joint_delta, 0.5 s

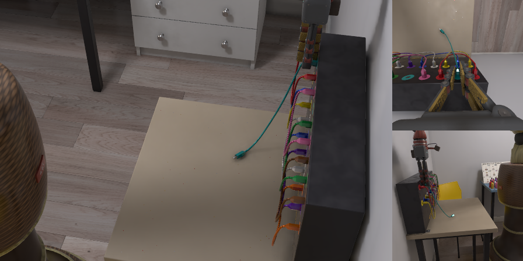R joints -18 48 17 53 0 62 23, 769 238 1023, 0 0 -100, 9 100 0, 12. Torso joints 324. Camera 603 -798 1878, -5 68 -73, 100 7 -1

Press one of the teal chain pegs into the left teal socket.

R497477512522495475505488
